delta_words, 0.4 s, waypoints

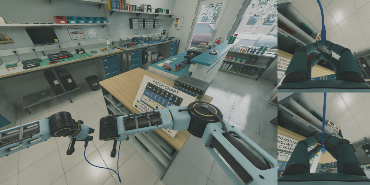R -92 488 273, 2 91 41, -100 0 6, 0, tips 19 -5 129, 19 3 130, -19 10 130, -19 -13 131. L -282 507 275, -2 95 31, -100 -1 -4, 1, tips 18 8 130, 19 -9 131, -19 -6 130, -19 4 130. Base. Camera 1469, 0 60 80, 100 0 0

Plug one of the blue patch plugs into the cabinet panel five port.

R right 1 tipaway 0t500529478i500458458m500458462r500545461 L right 1 tipaway 0 close 1t500478487i501536474m500531477r500469477 B459410545
